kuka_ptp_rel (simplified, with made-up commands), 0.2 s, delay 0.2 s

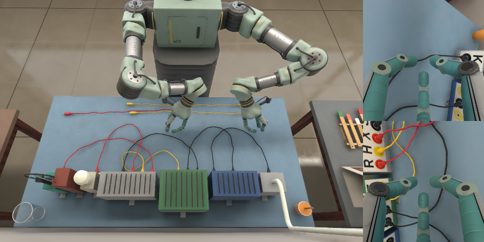R joints 93 2 -116 114 115 -133 28, 456 -72 91, 49 -48 -73, -51 52 -68, 23, tips 0 -20 146, 18 10 146, -17 10 146. L joints 93 51 -121 134 82 -123 -1, 451 351 91, 47 49 -73, 50 53 68, 23, tips 0 20 146, 17 -10 146, -17 -9 147. Torso joints 377. Base. Camera 860 -24 1007, -44 1 -90, 0 100 1

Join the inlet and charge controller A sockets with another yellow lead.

R: PTP_REL {A1 0.58, A2 2.86, A3 -2.24, A4 1.84, A5 3.78, A6 2.71, A7 7.27}
R: GRIP(23.3)
L: PTP_REL {A1 1.49, A2 -5.83, A3 -3.26, A4 -0.39, A5 8.36, A6 1.23, A7 13.27}
SET_torso({t1 1.7})
